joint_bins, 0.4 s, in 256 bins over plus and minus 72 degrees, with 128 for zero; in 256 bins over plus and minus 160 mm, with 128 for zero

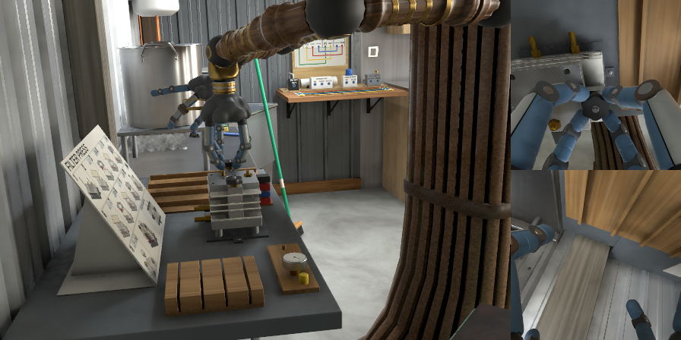R joints 93 80 -103 137 35 -77 8, 581 -505 198, 57 -29 -77, 67 71 22, 150, tips 0 -85 179, 146 0 157, 0 85 179, -146 0 157. L joints 7 90 -101 95 88 -79 -163, 589 -150 152, 0 0 -100, 32 -95 0, 33, tips 0 26 178, 26 0 179, 1 -27 178, -27 0 178. Torso joints 448. Base. Camera 1141 1104 484, -43 -86 -25, -89 46 -4

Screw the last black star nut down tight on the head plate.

128 128 127 128 127 128 128 195 128 128 128 128 128 128 128 128 128 128 128 128 128 127 128 128 127 128 158 53 128 133 129 135 128 129 128 121 129 122 128 129 131 128 128 128
